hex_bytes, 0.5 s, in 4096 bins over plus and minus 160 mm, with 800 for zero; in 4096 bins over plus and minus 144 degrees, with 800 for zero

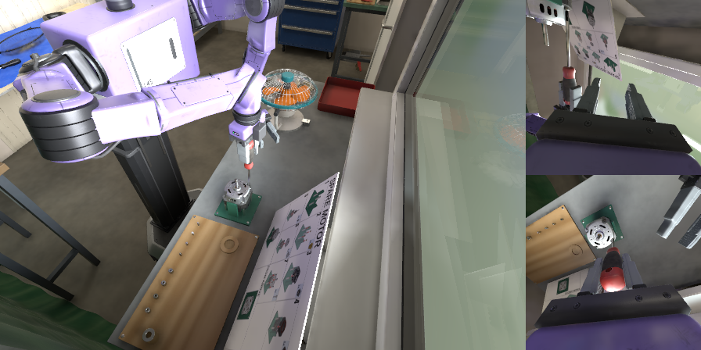R -35 527 527, 0 100 0, 54 0 84, 33. L 23 581 643, 43 6 -90, 90 1 44, 46. Base. Camera 755, 1 76 65, 100 -1 0

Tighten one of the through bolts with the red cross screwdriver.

80F81B8008037FF47BFEF800800800800800800821800800800
